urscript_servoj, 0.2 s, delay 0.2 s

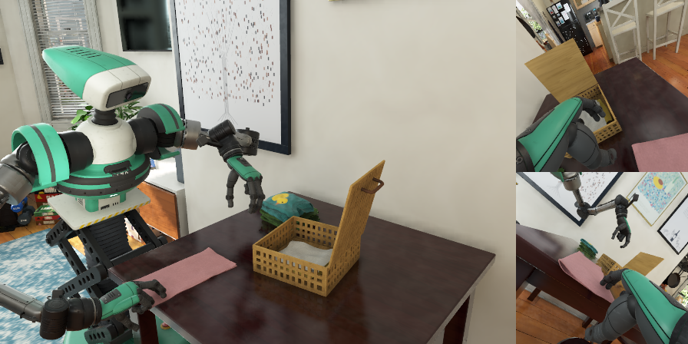R joints 39 58 -41 90 140 -59 -97, 495 -170 724, 10 61 -79, 10 78 61, 81, tips 15 -1 125, 23 95 125, 6 95 125, -10 40 66, -21 39 59. L joints 81 54 -55 123 54 -84 71, 544 128 913, 5 -23 -97, -99 -10 -3, 60, tips 15 -9 124, 24 -84 125, 6 -84 125, -10 -40 66, -21 -39 60. Torso joints 139. Camera 1264 -603 1352, -63 71 -32, 75 66 -3
servoj([0.6785, 1.0157, -0.7188, 1.5659, 2.4463, -1.0338, -1.6892]) # right
rq_move(40) # right
set_thumb([0.015, -0.001, 0.125]) # right
set_index([0.023, 0.095, 0.125]) # right
set_middle([0.006, 0.095, 0.125]) # right
set_ring([-0.010, 0.040, 0.066]) # right
set_little([-0.021, 0.039, 0.059]) # right
servoj([1.4193, 0.9401, -0.9592, 2.1507, 0.9503, -1.4633, 1.2308]) # left
rq_move(96) # left
set_thumb([0.015, -0.009, 0.124]) # left
set_index([0.024, -0.084, 0.125]) # left
set_middle([0.006, -0.084, 0.125]) # left
set_ring([-0.010, -0.040, 0.066]) # left
set_little([-0.021, -0.039, 0.060]) # left
set_torso([0.139])

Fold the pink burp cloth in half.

servoj([0.6705, 1.0283, -0.7005, 1.5362, 2.4594, -1.0727, -1.7073]) # right
rq_move(46) # right
set_index([0.024, 0.093, 0.125]) # right
set_middle([0.007, 0.092, 0.125]) # right
servoj([1.4199, 0.9392, -0.9593, 2.1500, 0.9503, -1.4640, 1.2306]) # left
set_little([-0.021, -0.039, 0.059]) # left
